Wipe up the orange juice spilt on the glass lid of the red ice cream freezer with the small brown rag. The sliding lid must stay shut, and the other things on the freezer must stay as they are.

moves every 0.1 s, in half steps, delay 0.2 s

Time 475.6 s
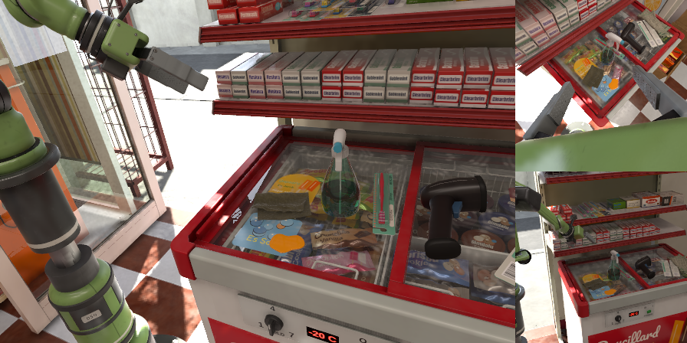C531 R469543397573565521548473417104

hold
R503508502501502503500
R509518508505506507492
R518536513508512514500
R526552519512518519494
R533566523515522522500
R536572525514526524494
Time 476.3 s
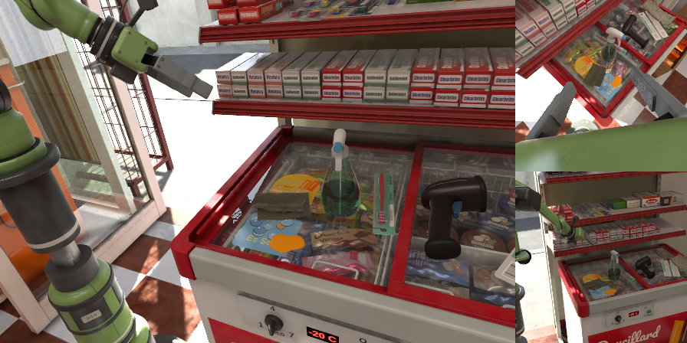C531 R472549400569570519544481412091

R537574524512528523500
R537576524510530522495
R537578524507530520500
R539580525505532519495
R539580525504534516500
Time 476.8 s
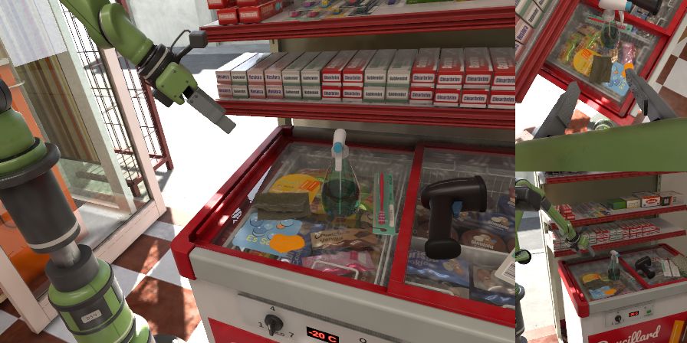C531 R481568406558581512524497403079

R539582525503536515500
R540584523502536513500
R542584524501536510500
R543584522500538504500
R543582522499538502500
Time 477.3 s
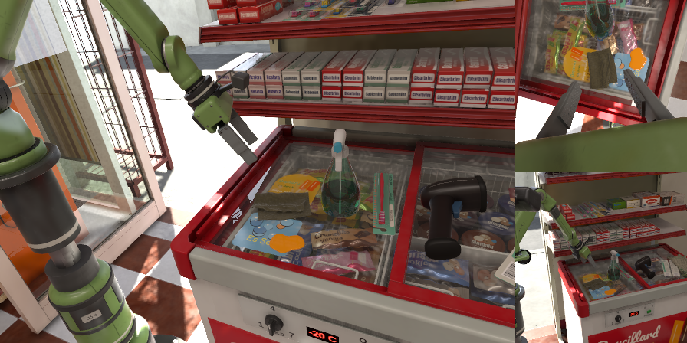C531 R491589412549587498494501400074

R536566518498530499500
R524548514499522497500
R516528509499514497500
R510514503
R504504500500502500500
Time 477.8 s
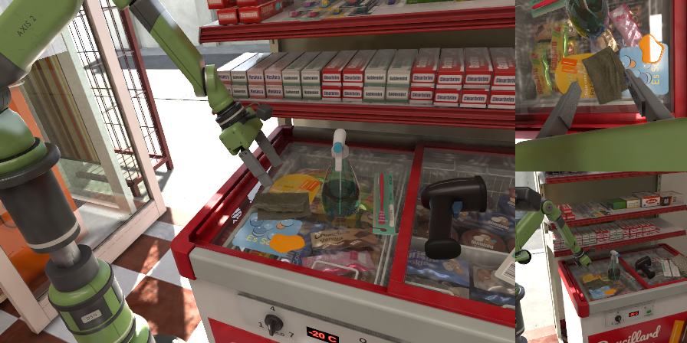C531 R498604416546587486470500405074

hold
hold
R500502500
R504516498
R507536495
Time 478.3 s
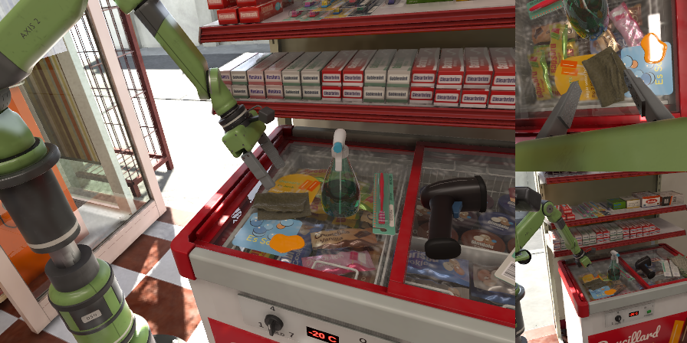C531 R499605416546587485469500405074

R511554493
R515560495
R512554495
R508542498
R504530498
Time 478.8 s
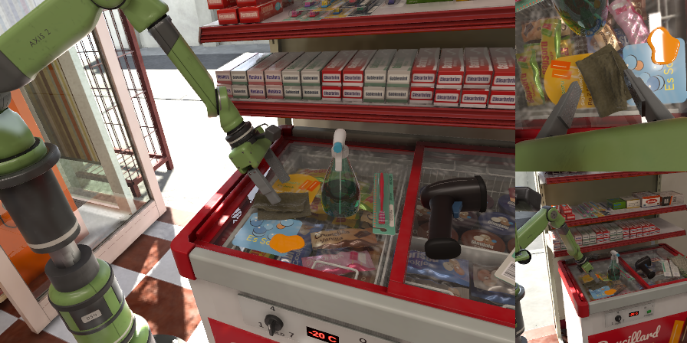C531 R501617415546588485469500405074

R502524501
R500516500
R502510501
hold
hold
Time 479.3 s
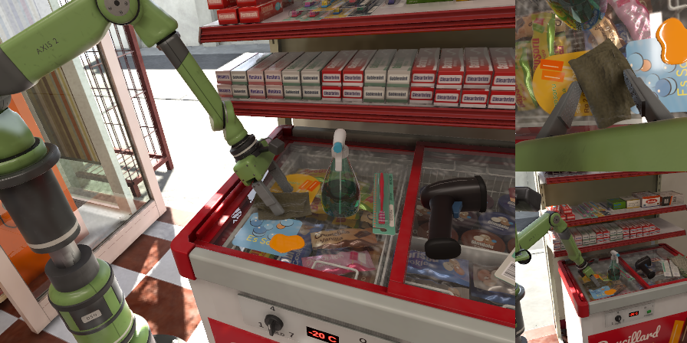C531 R502622414546587485469500405074

hold
R497508501502502501490
R497510501502502501490
R499512502502500501490
R501512503502500501490
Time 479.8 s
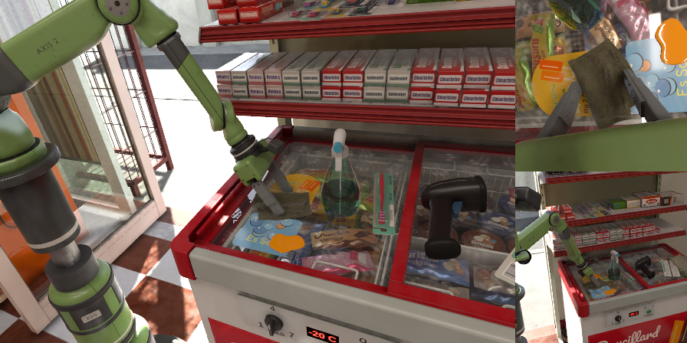C531 R502622414546587484469499405063

R499514502502500501490
R499514502502500501490
R499514502502500501490
R499514502503500502490
R498514503503500502490
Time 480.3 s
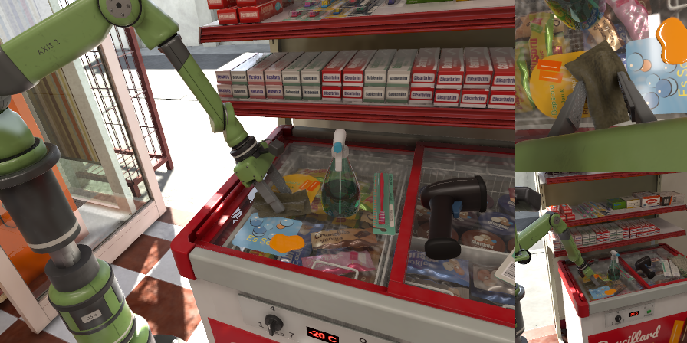C531 R502623414547587483469498405050

R498510503504500500490
R498510503504500500490
R499508502502500501490
R499508502502500501490
R499506502502500501490
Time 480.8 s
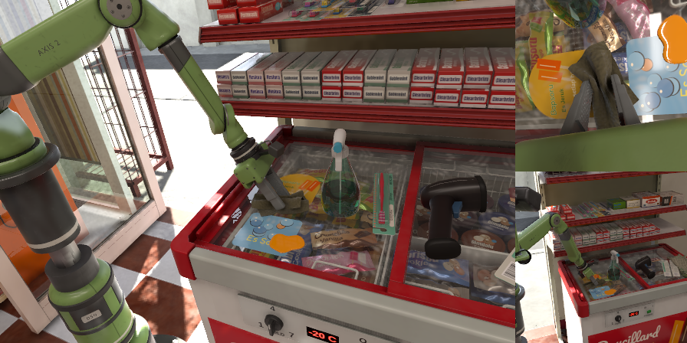C531 R502624414546587484469499405023

R499504502502500501490
R500504500502500501492
R500502500500500500494
hold
hold
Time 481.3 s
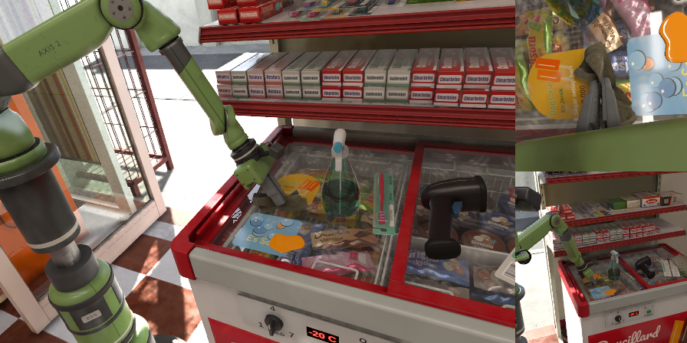C531 R502624414546587485469500405005

hold
R510500483500504500500
R523500465500508500500
R534498445500512500500
R538498437500514500500
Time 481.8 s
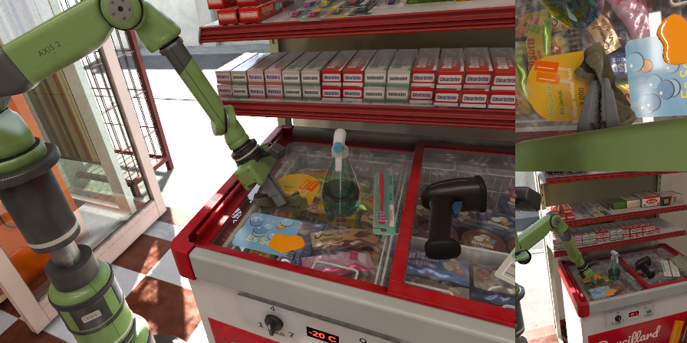C531 R504624411546587483467500406005

R539498432500516500500
R534500437500512500500
R523500448500510500500
R511500460498508499500
R503500470498506499500
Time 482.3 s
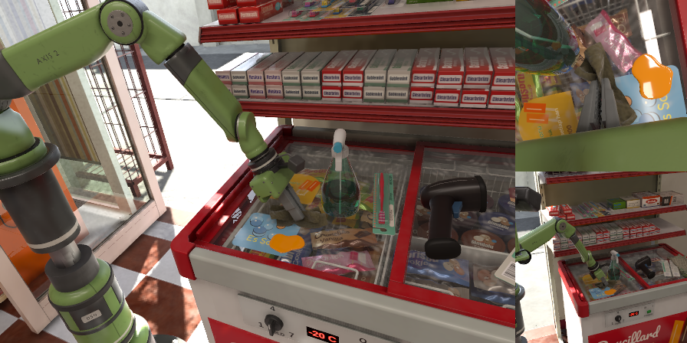C531 R512624395544587479456500410005

R502498469500506500500
R500498468
R502500464500504500500
R505500450498504499500
R512500435498506499500
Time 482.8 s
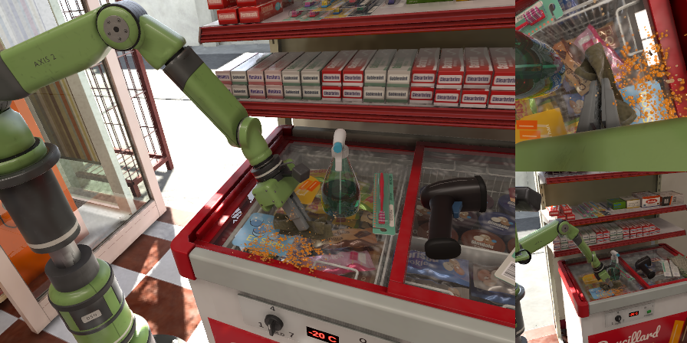C531 R512624388543587477452500412005

R521500427499504497500
R529500429498502496500
R531500442498500496500
R528498456498500496500
R518498473498498496500
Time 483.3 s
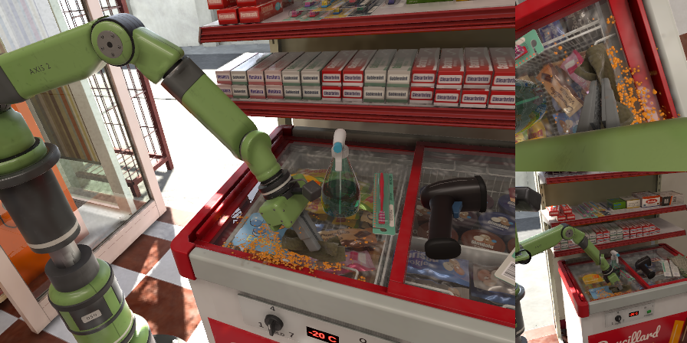C531 R518624371544586474450500413005

R510500487
R505500496
hold
hold
hold
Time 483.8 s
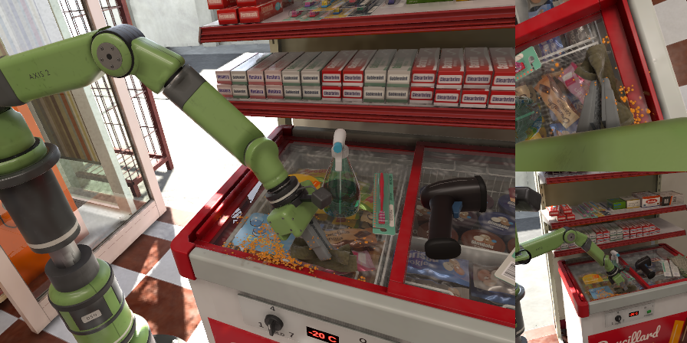C531 R520624368546585474451500413005

hold
R501500505498494499500
R505500512496488500500
R507500520493478500500
R509500524490472501500
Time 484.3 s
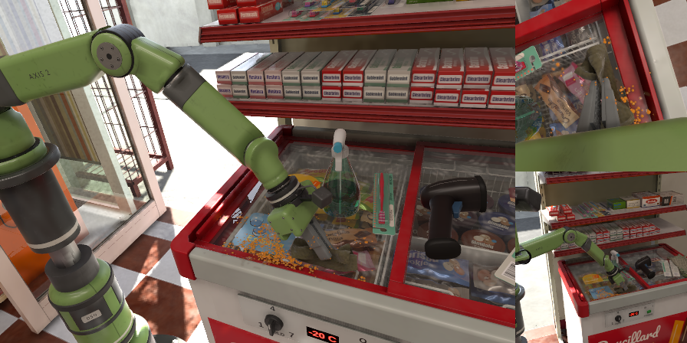C531 R520624369547585474454499411005

R509500528487468502500
R509500528487468502500
R510500527487468502500
R509500521490470501500
R506502517493476500500
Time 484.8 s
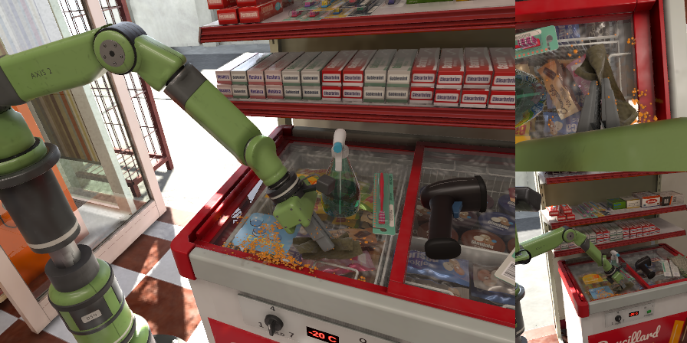C531 R523624376552583479481488403005

R506500513493480500500
R505500507493484500500
R506500506496488500500
R504502505497490501500
R507500500497492501500
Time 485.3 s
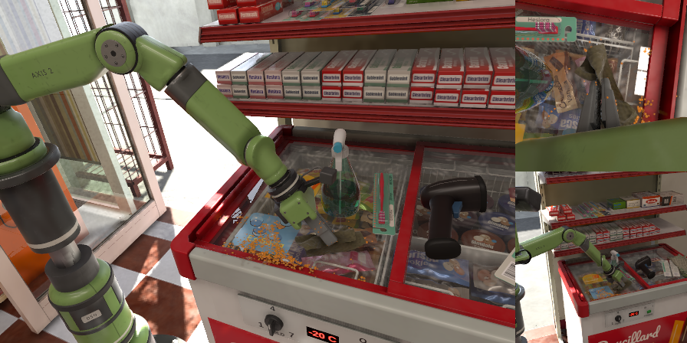C531 R524624379555582483495483402005

R519500488499498497500
R529498473501508494500
R528498463504516493500
R523498460506520494500
R513500461508524493500
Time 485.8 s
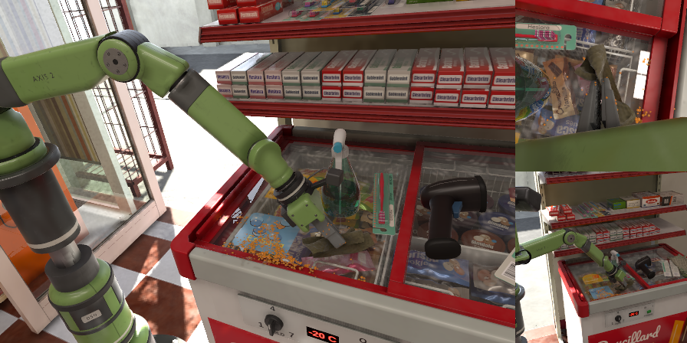C531 R529623375557580482492483402005

R506500465512526495500
R500500463513530494500
R499500465515532495500
R496502468515532495500
R497500466512530495500
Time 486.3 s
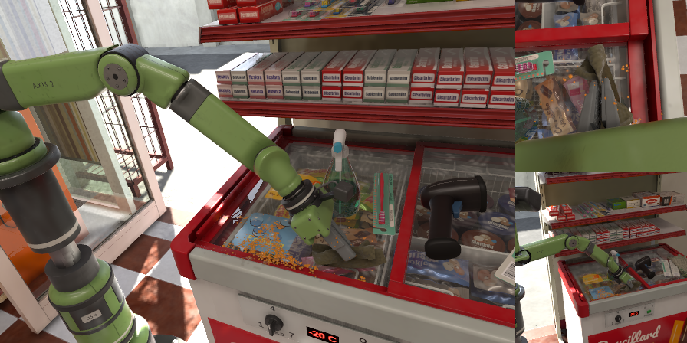C531 R530623366555580476469493405005

R487500454505522499500
R479500444501514503500
R464502459501508505500
R453502485500506507500
R435506504501504510500
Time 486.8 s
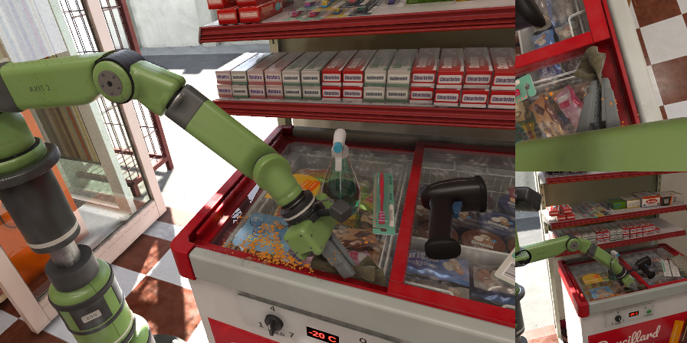C531 R527623356552581472453499412005

R431508528503502511500
R426508536505502512500
R424508540505502512500
R423508539503502511500
R423506539504502509500
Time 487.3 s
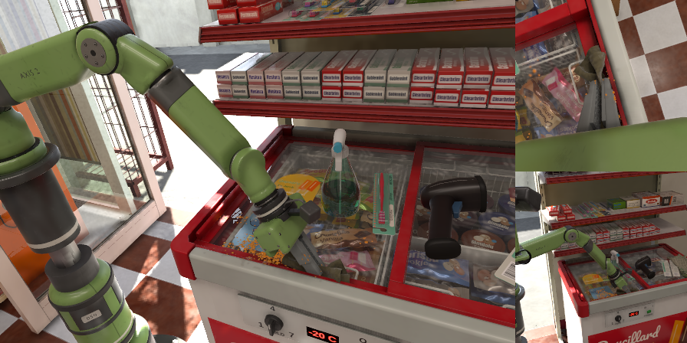C531 R511623360544585472451497413005

R423506539504502509500
R420508539506502510500
R422508540503500511500
R423508539504500509500
R423506539504502509500
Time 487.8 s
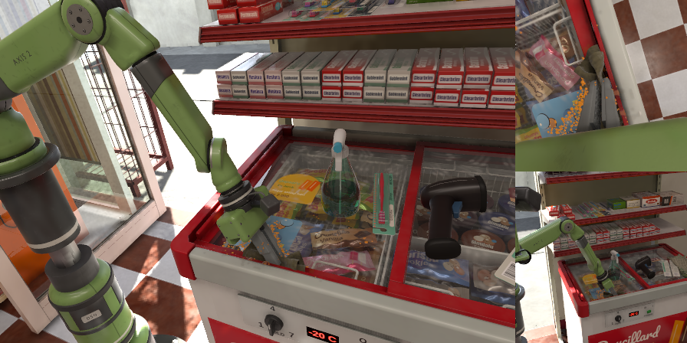C531 R493624368538589474450496414005

R424506537504502509500
R433506533504502509500
R447506528502500508500
R467506518501500505500
R481506510
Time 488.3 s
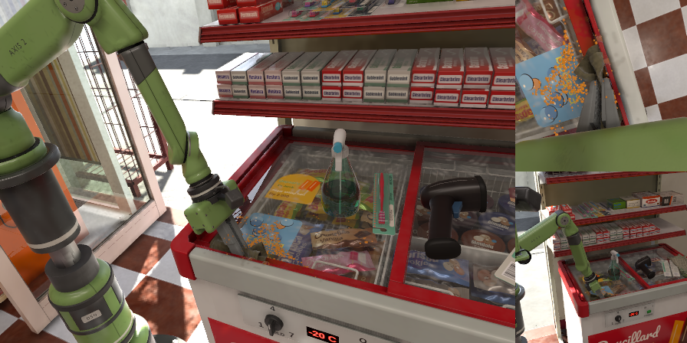C531 R477624376532591475449495414005

hold
hold
hold
R505504512504494505500
R513504521506488506500
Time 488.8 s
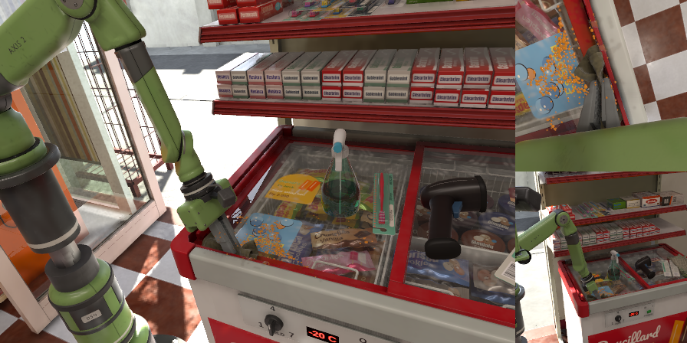C531 R475624377532592475449495414005

R521504524506482506500
R524502518504478505500
R526502510504476505500
R528502504503476502500
R534500497503472499500
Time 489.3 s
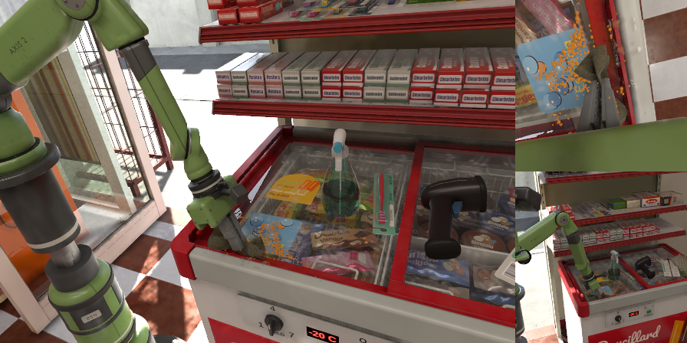C531 R480624381530594483462496408005

R535500490503470499500
R533502487503472499500
R529500489502478497500
R528498488500480496500
R528500488500480493500
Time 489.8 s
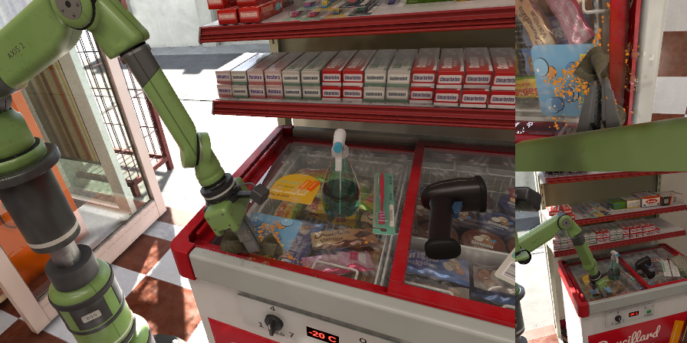C531 R487624379534594492483498401005

R535500483502476488500
R549498479503472483500
R564498472502472480500
R571498469501478482500
R572498470501486487500
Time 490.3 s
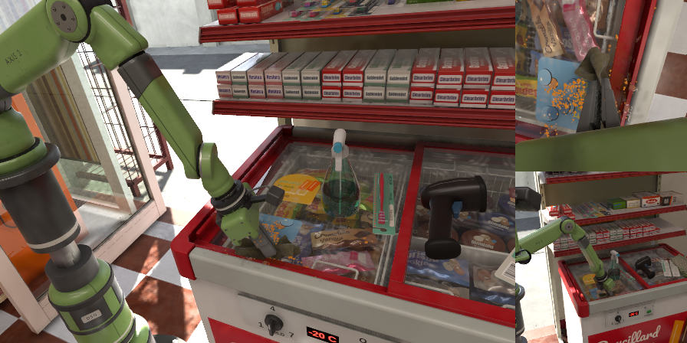C531 R498624374543590501503500400005

R576498476500490491500
R580500486500490491500
R583498497502490488500
R584498511502490485500
R585498521502490485500
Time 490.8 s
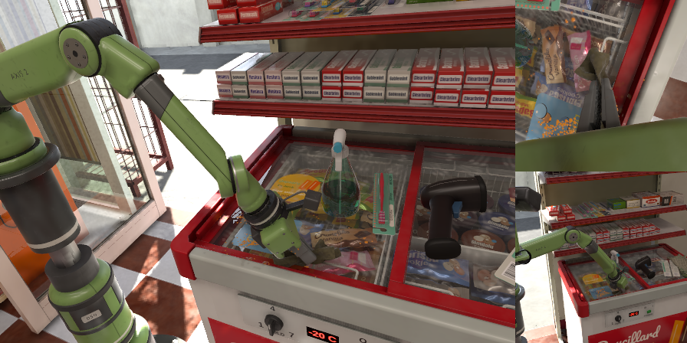C531 R518624370552585508514501401005

R576498528501492487500
R566498529501494489500
R555500534500494491500
R545500535501494494500
R523502529
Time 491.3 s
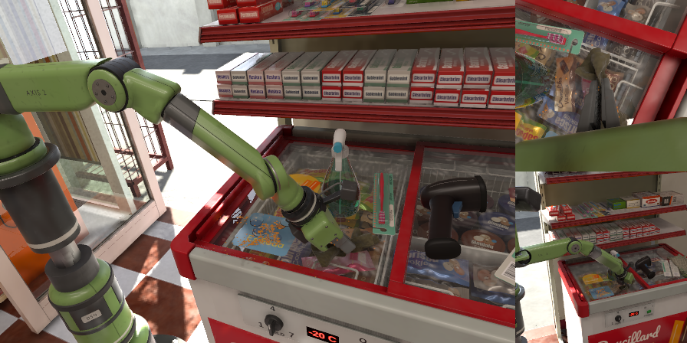C531 R534623376558580512520500402005

R496502516500500500500
R462502506500502504500
R435502502500502509500
R418504499498504512500
R412504500498504512500
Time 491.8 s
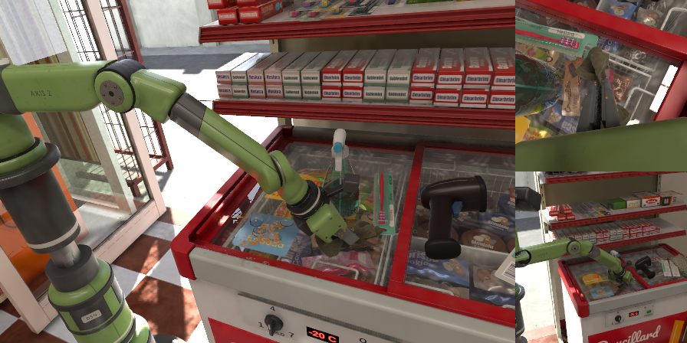C531 R528624380556582512520501402005

R414504509498504512500
R413504515498506512500
R415504520499506511500
R415504523500504509500
R420504528499502506500
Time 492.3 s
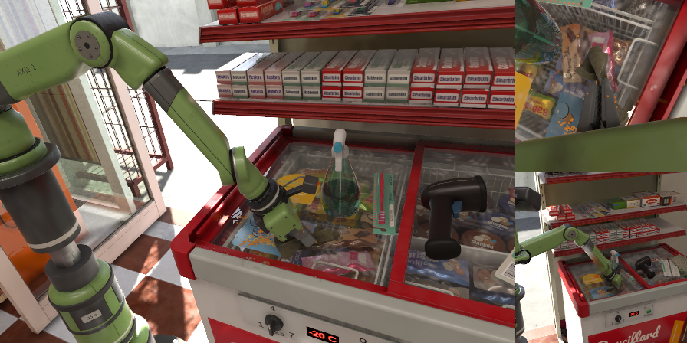C531 R507624383549587508516500401005

R422504531499500506500
R425502531
R429502531500498504500
R439502541500498504500
R457502556498496503500
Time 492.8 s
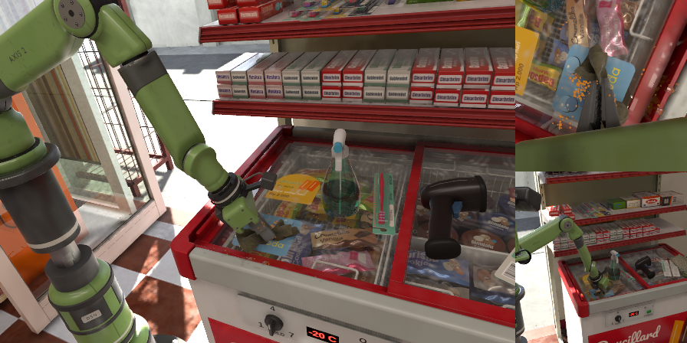C531 R489624390546589507516500401005

R478502570499494502500
R495502573500494500500
R503502566502494501500
R501502554
R501502535
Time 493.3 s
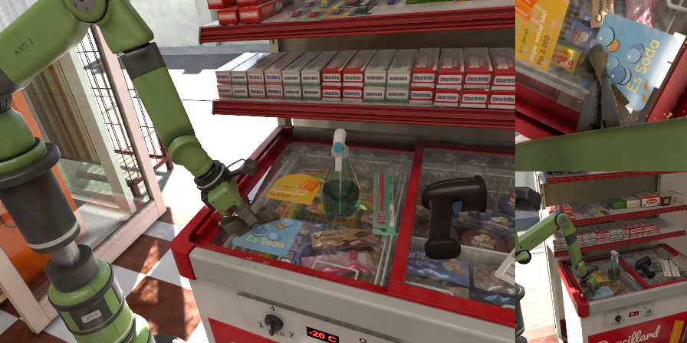C531 R485624405545589509519500402005

R502502517500498500500
R501502505
hold
hold
R497502494502506501500
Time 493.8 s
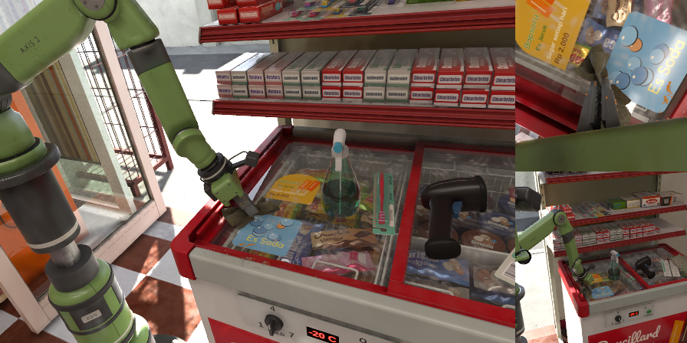C531 R485624409544589509521500402005

R493502484506514501500
R485500473510524503500
R480500466511532504500
R477500459513536505500
R478500458513536505500
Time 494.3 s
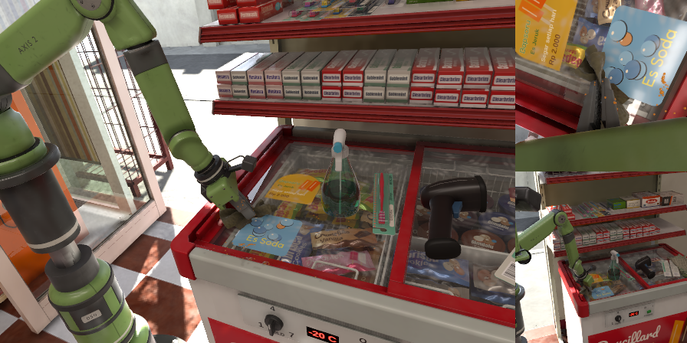C531 R483624405544589508507506400005

R477500459513536505500
R478500462513538505500
R478500462514538503500
R478500462514536503500
R476500461513536505500
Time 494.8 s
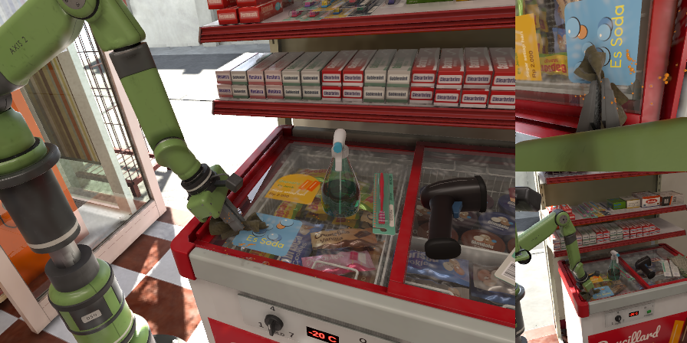C531 R477624395542590505475517405005

R478500462513536505500
R478502462513536505500
R479502465513534505500
R482502471511528504500
R487502479508520502500
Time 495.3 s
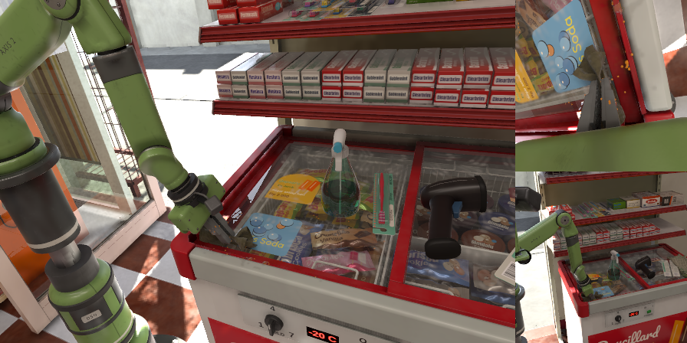C531 R472624386540592503447526419005

R492502482503512502500
R501502487501506503500
R512502486497496501500
R526502487494486499500
R535502490492482498500
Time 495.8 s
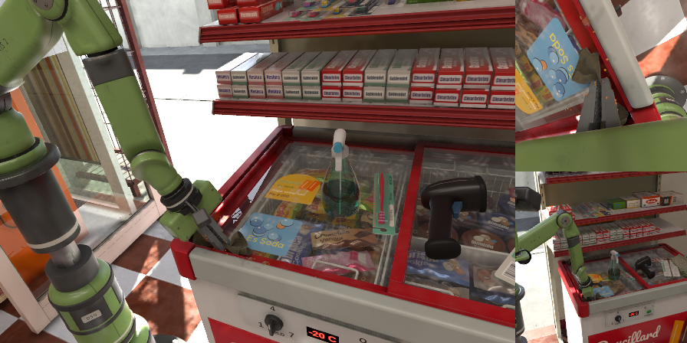C531 R471624382540592503439529426005

R540500495490480497500
R531500502490480497500
R524500507490478497500
R517502514490476497500
R520500521490474497500
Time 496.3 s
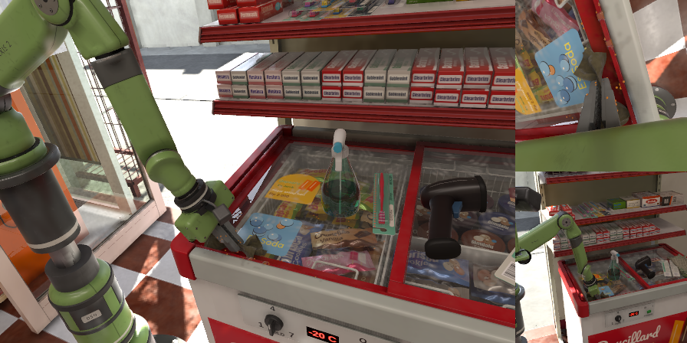C531 R478624382541591503453524415005

R524500527488470498500
R526502531486466497500
R529502535486464497500
R531502534487464495500
R538500531489466496500
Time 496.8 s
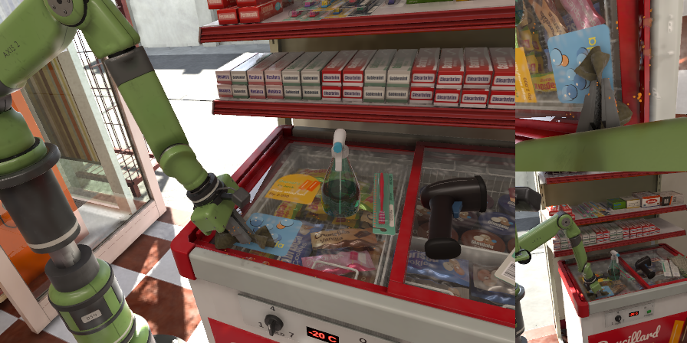C531 R485624389543590505481514403005

R544500528489468496500
R555500525491472495500
R564502525491474495500
R567500524491474495500
R567500524491474495500
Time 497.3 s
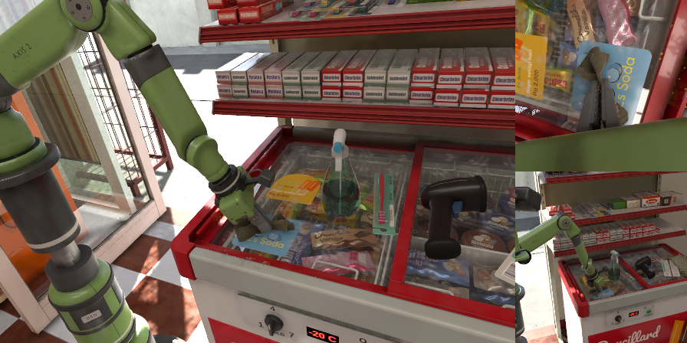C531 R496624395544589508504507400005

R559500522493476496500
R552500523493478496500
R530500529495484497500
R508500539499492497500
R490500550502496497500
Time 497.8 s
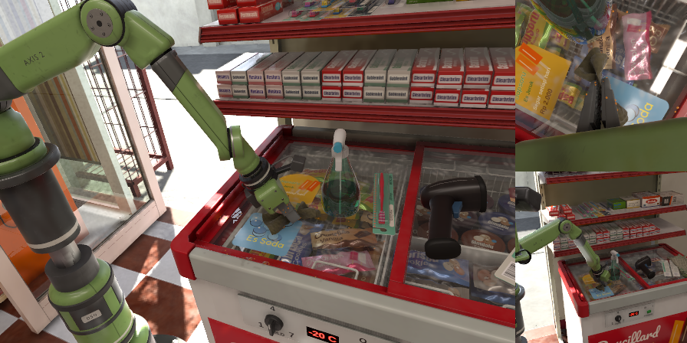C531 R509624401545588511523500403005

R480498555
R475498555500498496500
R476498551500498496500
R483500538
R491500520
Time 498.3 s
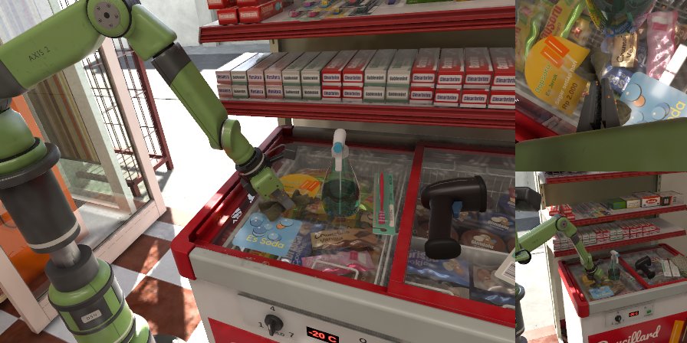C531 R505624414548587513525500403005

hold
hold
hold
R493488484499504502500
R487474467497510505500
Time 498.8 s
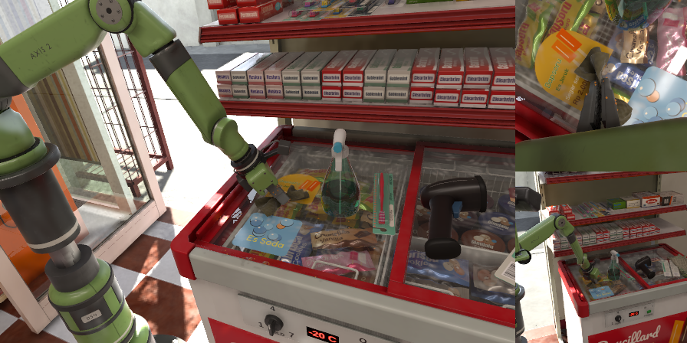C531 R503624417548587513526500403005

R477462443497520510500
R469462429496528511500
R463468419496536511500
R463480419497538510500
R467490426500536509500
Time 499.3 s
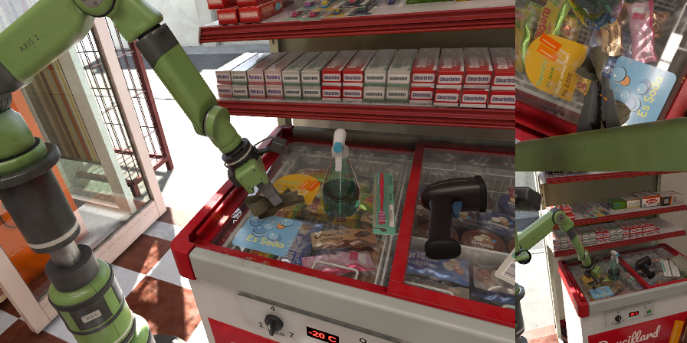C531 R497616403543590502507498400005

R470494432499534506500
R470498439498532503500
R474500444497530501500
R473502446498530499500
R473508446497532498500
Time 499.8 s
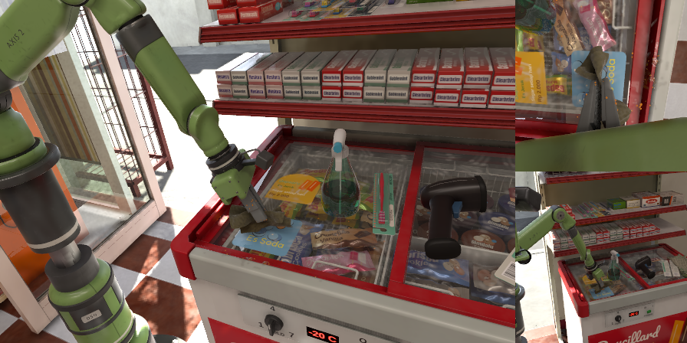C531 R490614386537592490479498402005

R471514446495534497500
R472524456496530495500
R475530467498524496500
R479540484500516500500
R482540495
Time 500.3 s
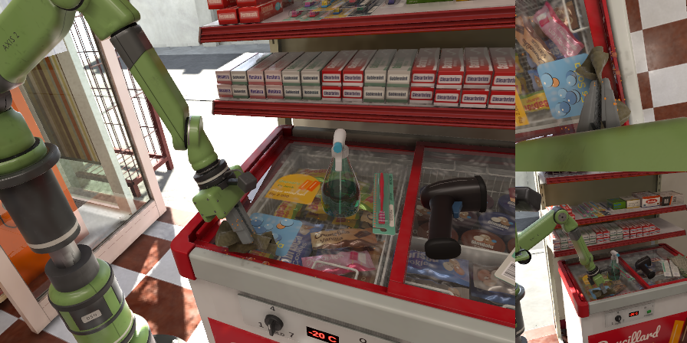C531 R483618375534592479456496410005

R475530507501504503500
R463518516501502505500
R452508523502500508500
R443506527504498509500
R437506529504500509500
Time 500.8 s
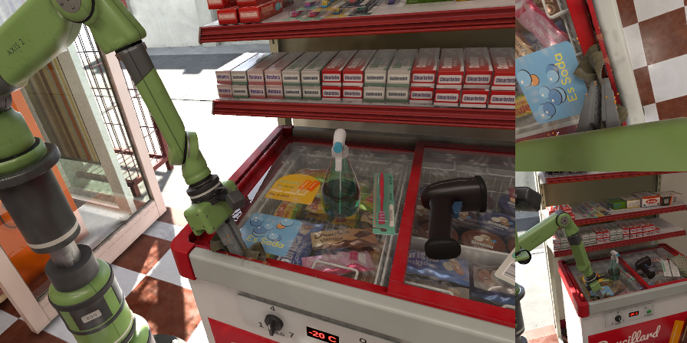C531 R476624376530593478453495412005

R441506531504500509500
R453506533502498508500
R472506537
R498506552501496503500
R517506567501494503500
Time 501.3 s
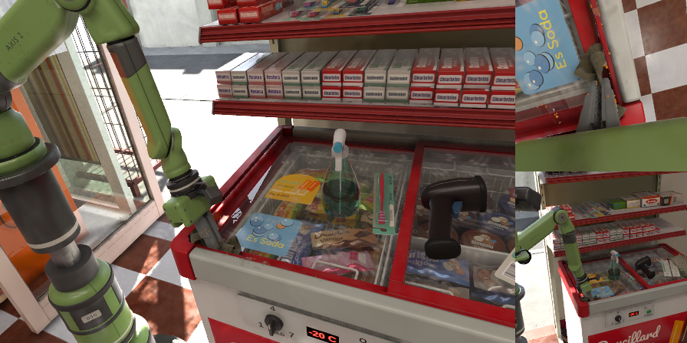C531 R465624384526595480454494411005

R528504576502492501500
R532502576501492498500
R534502577501492498500
R539500573501492498500
R551500559500494496500
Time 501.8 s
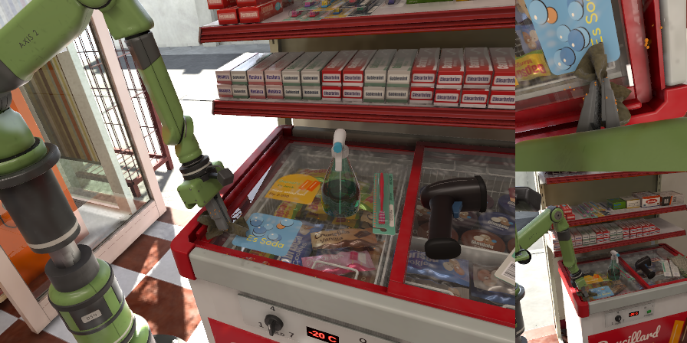C531 R471625400527595482459494409005

R566500542500494491500
R579498527501496487500
R586496519500496484500
R587496517499496486500
R583494515499496486500
